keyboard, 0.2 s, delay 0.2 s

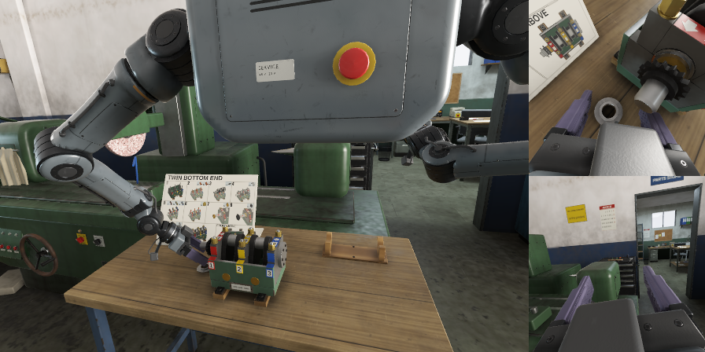R 430 94 902, 13 -19 97, 98 -10 -15, 80. L -235 505 833, 69 71 17, 25 -1 -97, 76. Base. Camera 1370, -1 28 96, 100 5 0

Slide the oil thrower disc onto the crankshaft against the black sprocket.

-
